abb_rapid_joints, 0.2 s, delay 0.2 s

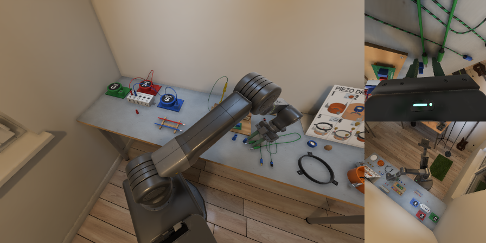R joints 90 71 45 8 94 13, 24 -578 19, 13 50 -86, -97 26 0, 34. Torso joints 455. Base. Head -30 52. Camera -106 -41 689, 54 -30 -79, -50 -87 0
MoveAbsJ [90.1,70.9,45.2,7.7,94.1,13.2], vmax, fine, tool0;
g_MoveTo 34.4;
Set_torso [455.1];
Set_base [0.0,0.0,0.0];
Set_head [-29.7,51.9];

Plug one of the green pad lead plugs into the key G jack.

MoveAbsJ [90.1,71.4,45.0,7.7,93.8,13.2], vmax, fine, tool0;
g_MoveTo 0.4;
Set_base [0.0,-0.1,0.0];
